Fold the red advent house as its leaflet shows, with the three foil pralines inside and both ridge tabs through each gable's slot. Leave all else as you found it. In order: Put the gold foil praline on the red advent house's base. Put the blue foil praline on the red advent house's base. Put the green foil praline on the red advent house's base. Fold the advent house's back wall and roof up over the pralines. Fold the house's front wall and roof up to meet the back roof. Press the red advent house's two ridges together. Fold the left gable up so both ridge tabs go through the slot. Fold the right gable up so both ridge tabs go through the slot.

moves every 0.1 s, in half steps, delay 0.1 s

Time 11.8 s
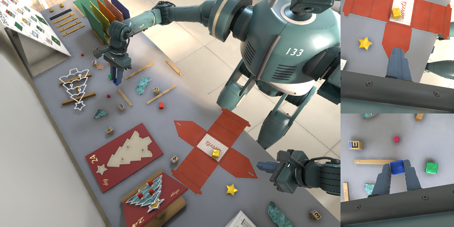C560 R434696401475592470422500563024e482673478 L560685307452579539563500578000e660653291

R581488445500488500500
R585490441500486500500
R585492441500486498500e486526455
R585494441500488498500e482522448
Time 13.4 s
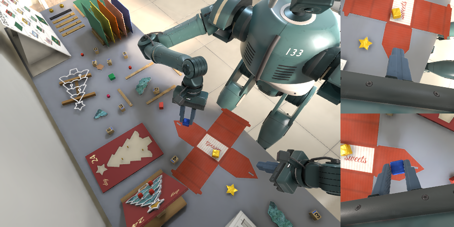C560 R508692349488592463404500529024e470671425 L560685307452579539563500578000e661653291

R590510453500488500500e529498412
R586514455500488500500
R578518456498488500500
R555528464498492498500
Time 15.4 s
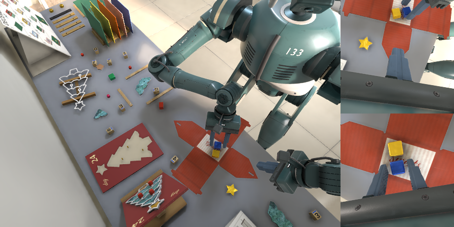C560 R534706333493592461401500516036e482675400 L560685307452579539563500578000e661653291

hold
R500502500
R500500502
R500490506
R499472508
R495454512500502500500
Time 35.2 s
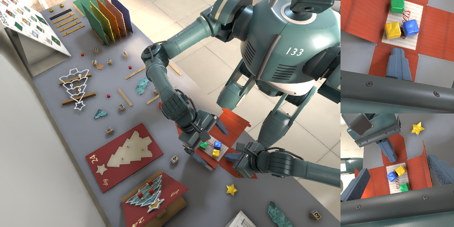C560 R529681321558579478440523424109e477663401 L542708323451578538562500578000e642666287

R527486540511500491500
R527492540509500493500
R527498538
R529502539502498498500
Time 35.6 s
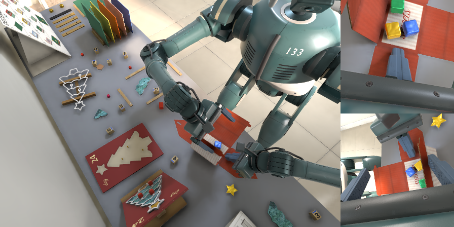C560 R535677330564576485442534426109e475663404 L542708323451578538562500578000e642666287

R529508537
R529512537
R529514537
R527516534
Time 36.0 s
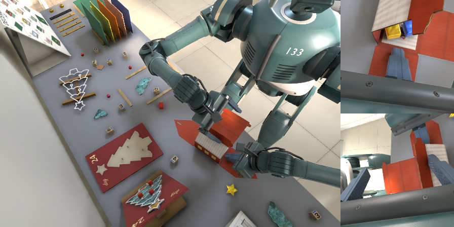C560 R541678339564575486443535426109e474665408 L542708323451578538562500579000e642666287

R524518530
R518518524
R511512513
hold
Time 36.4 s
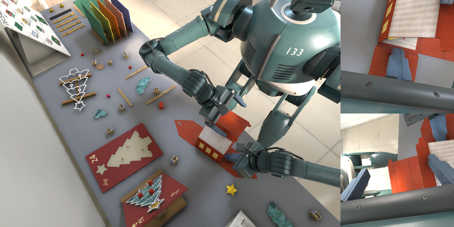C560 R547682346564575486443535426109e473668412 L542708323451578538562500579000e642666287

hold
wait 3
R498502496
hold
hold
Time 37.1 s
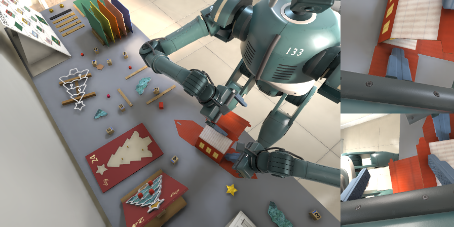C560 R547682346564575486443535426109e473668412 L542708323451578538562500579000e642666287

hold
R496490496
R495478494500502502500
R493466491496502506500
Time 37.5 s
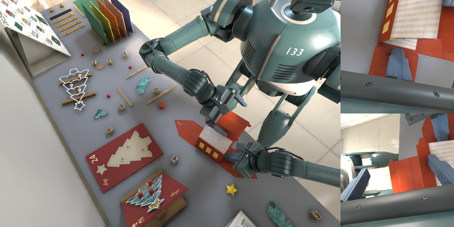C560 R546680346564576485442535426109e473667411 L542708323451578538562500579000e642666287

R495462494493500507500
R504484504493500513500
R515518515494498522500
R520544522496496526500
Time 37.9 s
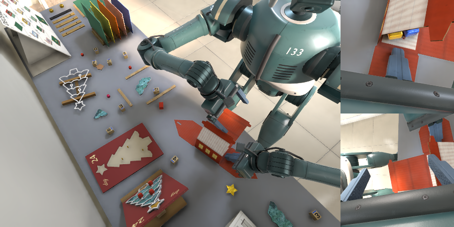C560 R547676346557580482439526425109e473663410 L542708323451578538562500579000e642666287

R522558524498496528500
R518560522501496530500
R515558517503496532500
R511556513507498533500
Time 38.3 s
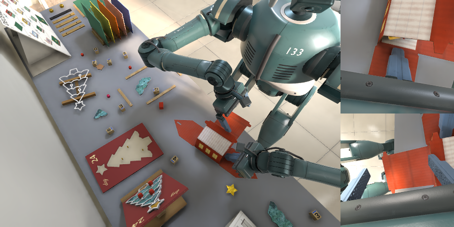C560 R552688351538591483438511423109e474661406 L542708323451578538562500579000e642666287

R509552509509498533500
R507552507511498533500
R504552504513498531500
R502544502512500523500
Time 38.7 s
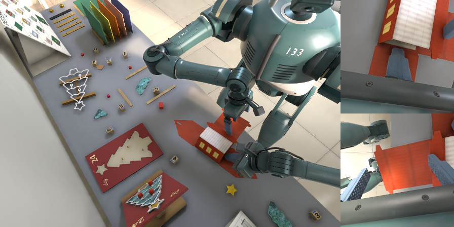C560 R554700354514599490437501422109e480659395 L542708323451578538562500579000e642666287

R500532500509500517500
R500516498505500508500
hold
hold
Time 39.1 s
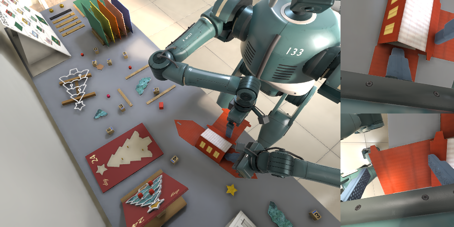C560 R554706354503600496437499422109e485658388 L542708323451578538562500579000e642666287

R505500506
R511500515
R513500517500498500500
R513500515
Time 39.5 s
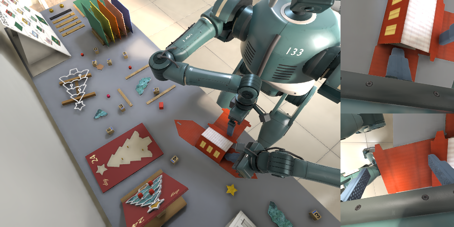C560 R556705356503600495438499422109e485658388 L542708323451578538562500579000e642666287

R507502509
R502502504500500498500
hold
hold
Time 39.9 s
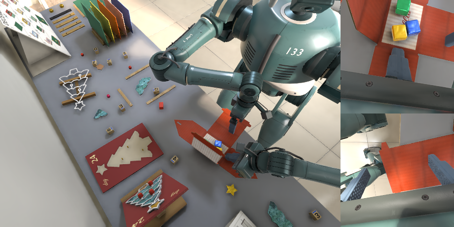C560 R557705358504600495438499422109e485659388 L542708323451578538562500579000e642666287

hold
hold
R491506485499502508500
R484514473497502514500
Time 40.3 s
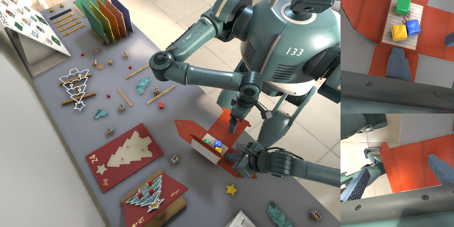C560 R557706357503600495438498422109e485659388 L542708323451578538562500579000e642666287

R486520477495502512500
R491522485495500508500
R491514487498500506500
R489504487
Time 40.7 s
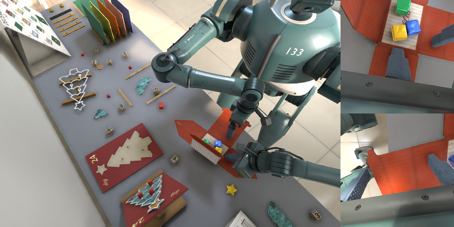C560 R554710353495600492438491422109e487658386 L542708323451578538562500579000e642666287

R493496491502500498500
R496488496504500494500
R496484496507500493500
R496484496506500495500
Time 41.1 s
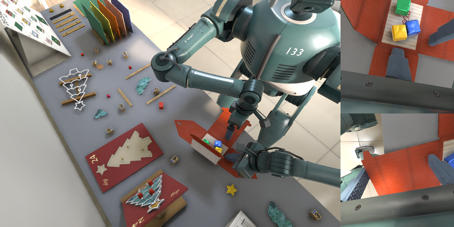C560 R553708352497600495438494422110e487658386 L542708323451578538562500579000e642666287

R496486496
R497486494
R499486494500502500500
R498488496
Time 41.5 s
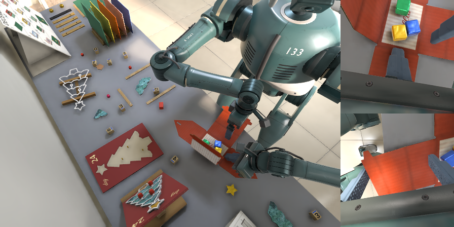C560 R553705351499600497438497422110e486657386 L542708323451578538562501579000e642666287

R498494496
hold
hold
R496496496495500490500
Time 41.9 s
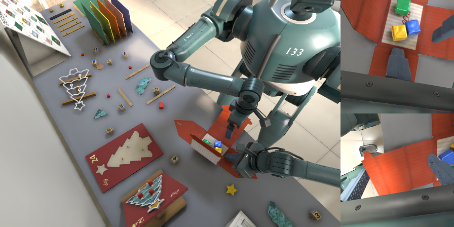C560 R553704351499600497437497422110e486656386 L542708323451578538562501579000e642666287

R493492493490500481500
R491490493488500475500
R491490491488500471500
R491488491489500469500
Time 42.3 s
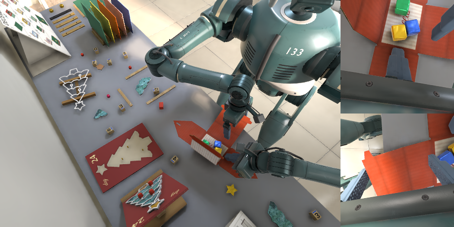C560 R552701350517598490437503422110e480660396 L541708323451578538562501579000e642666287

R489486489487502467500
R485482485485502467500
R481476482484502471500
R482472480482502478500
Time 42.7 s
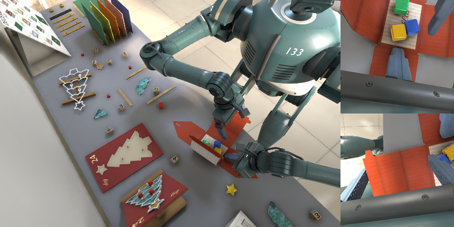C560 R549698348537591481438509422109e475664406 L541708323451578538562501579000e642666287

R484468481481502486500
R484466481480502494500
R482466478478502500500
R480464476473500506500
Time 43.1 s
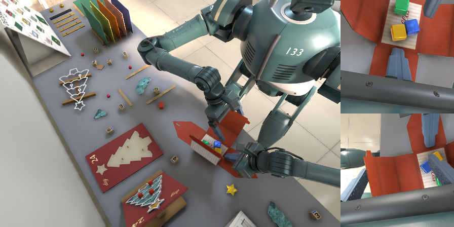C560 R545690344544583467437503422109e472666414 L541708323451578538562501579000e642666287

R476460474471500512500
R474462470475500516500
R475466468477500516500
R471472463481500514500
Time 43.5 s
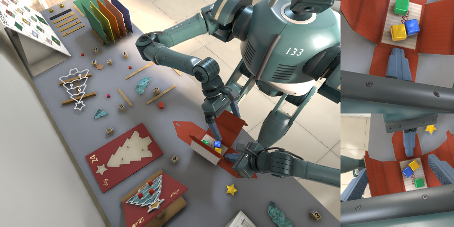C560 R540682338537579451438481424109e470663416 L541708323451578538562501579000e642666287

R469478461485500513500
R469484459489500511500
R467490461491500507500
R467498461
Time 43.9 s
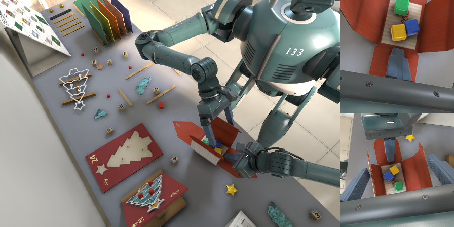C560 R534677329530576442441467427109e470660415 L541708323451578538562501579000e642666287

R469502461
R473506464
R476506470
R485504483
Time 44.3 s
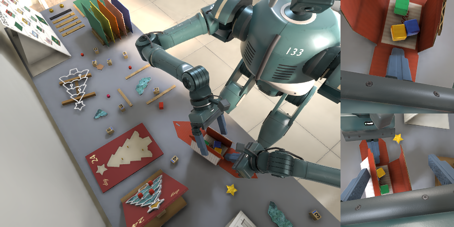C560 R527677321529575441441466427109e471660413 L541708323451578538562501579000e642666287

hold
hold
hold
hold
R498506498509500493500
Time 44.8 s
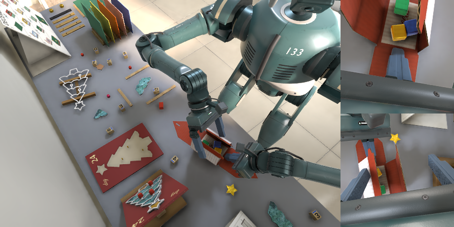C560 R526678320529575441441466427109e471660412 L541708323451578538562501579000e642666287

R498512496517500487500
R498514496521500484500
R496514496524500480500
R498514498524500480500
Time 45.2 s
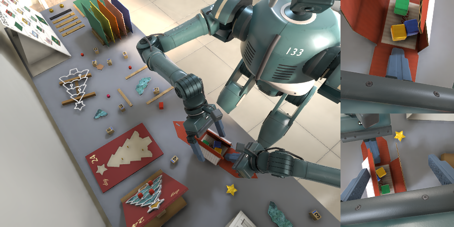C560 R526680320537579451438482424109e472660410 L541708323451578538562501579000e642666287

R502514500522500482500
R513508515515500487500
R524502530506500495460
R531504541502500500460
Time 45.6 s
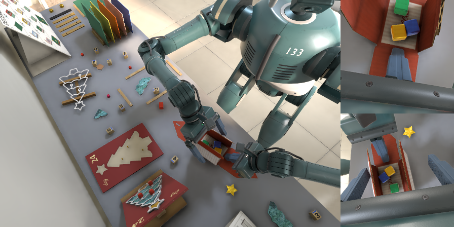C560 R528682322546580462437500422108e473662407 L541708323451578538562501579000e642666287

R533508541500500500460
R524508528500500500460
R511506513500500500490
R504504502502500500460
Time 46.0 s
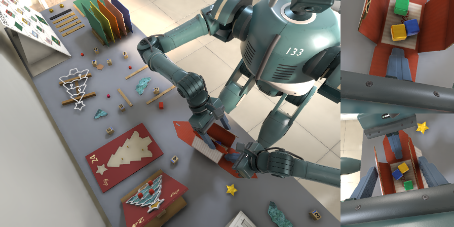C560 R534683330547580462437500422068e472663412 L541708323451578538562501579000e642666287

R500504500502500500460
R500502498500500500460
R500502498500500502460
R500502498500500500460
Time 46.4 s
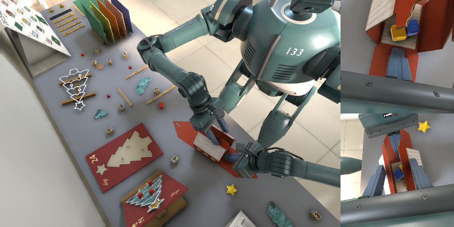C560 R534683330546580463437500423042e472663411 L541708323451578538562501579000e642666287

R500502498500500500462
R498502498
hold
R498504500
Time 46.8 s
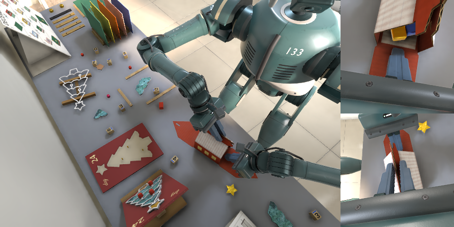C560 R534683330546580462437500423007e472663411 L541708323451578538562501579000e642666287

hold
R498504500500500500500
hold
R498506500
hold
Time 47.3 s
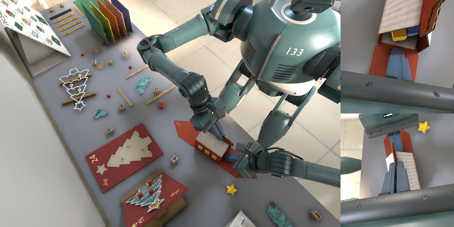C560 R534683330546580462437500422001e472663411 L541708323450578538562501579000e642666287

R498510500
R498512500
R498512500
R496512500
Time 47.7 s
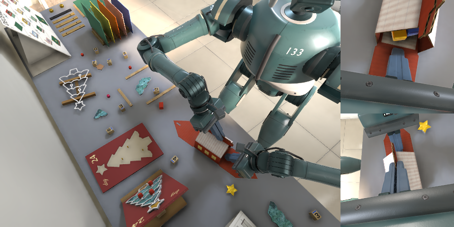C560 R534684330546580462437500422001e472663412 L541708323450578538562501579000e642666287

hold
hold
hold
R498502500500500500500
hold
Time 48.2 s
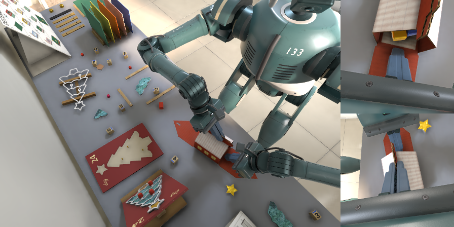C560 R534685330546580462437500422001e472664412 L541708323450578538562501579000e642666287

hold
R498502498
hold
R500502500
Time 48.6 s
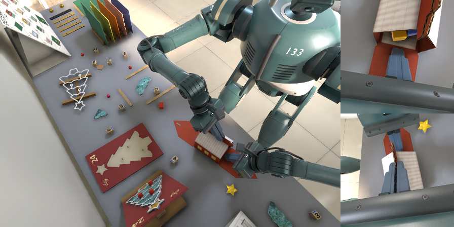C560 R534684330546580462437499422001e472664412 L541708323451578538562501579000e642666287

R500502500
hold
hold
R498502498500500500532
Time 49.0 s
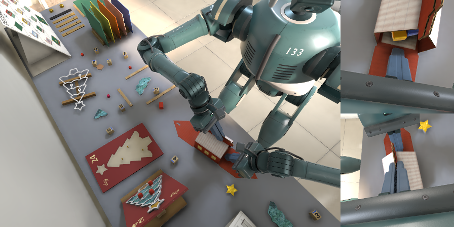C560 R534684330546580462437499422001e472664412 L541708323451578538562501579000e642666287

hold
hold
hold
hold
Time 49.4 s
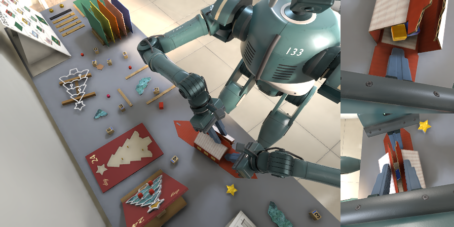C560 R534684330546580462437499422029e472664412 L541708323451578538562501579000e642666287

hold
hold
R498504498
R496504498
R494502496502502498500
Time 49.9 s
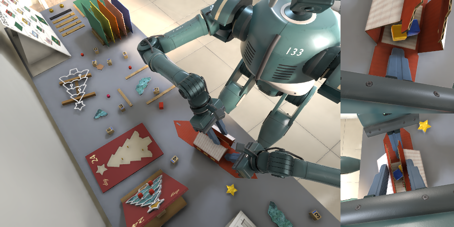C560 R534684330546580462437499422033e472664412 L541708323451578538562501579000e642666287

R495498494
R494494496500500500500
R496494496
hold
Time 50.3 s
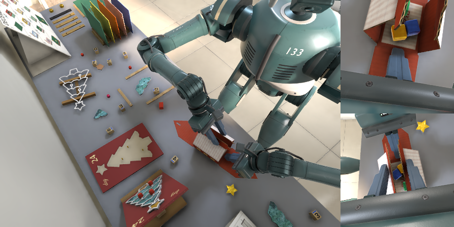C560 R533684329546580462437500422033e472663411 L541708323451578538562501579000e642666287

hold
R500502498500500500466
hold
hold
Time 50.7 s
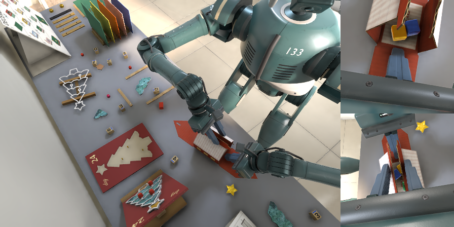C560 R533683329546580462437500422023e472663411 L541708323451578538562501579000e642666287

hold
hold
R502502498
R502506500
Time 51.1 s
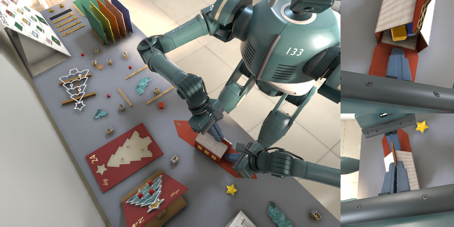C560 R533683329546580462437500422002e472663411 L541708323451578538562501579000e642666287

R502508500
R502510500500500500500
hold
R502506500
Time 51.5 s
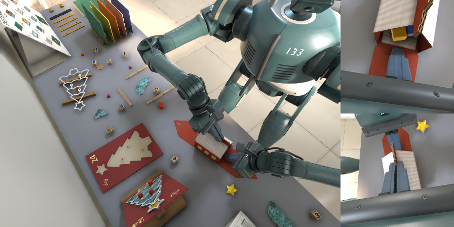C560 R533684329546580462437500422002e472664411 L541708323451578538562501579000e642666287

R500506498
hold
hold
hold
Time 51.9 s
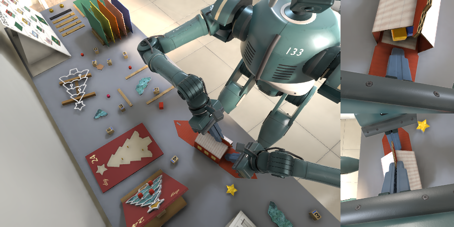C560 R533685329546580462437500422002e472664412 L541708323451578538562501579000e642666287

R502504498500500500506 L508504497500500496516
L515490491
L521468484498500498500
R500502502 L530450478498502498500
